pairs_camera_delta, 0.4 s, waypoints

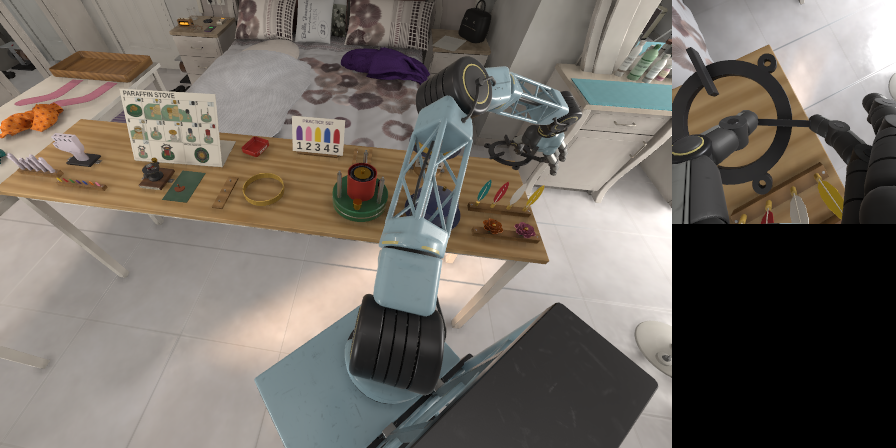R 737 -262 1077, 33 23 92, 78 48 -40, 57, tips 0 -42 176, 30 95 176, 0 38 178, -30 94 176. Base. Camera 871, 0 -61 -79

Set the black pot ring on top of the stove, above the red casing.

position x=-71 y=-4 z=-85 rotation rx=+0.3 ry=-6.0 rz=-5.7 grip=-15 thumb thumb_x=+0 thumb_y=+33 thumb_z=-10 index index_x=+0 index_y=+0 index_z=+0 middle middle_x=+0 middle_y=-47 middle_z=-19 ring ring_x=+0 ring_y=+0 ring_z=+0 | base forward=+0 left=+0 turn_left=+0.0
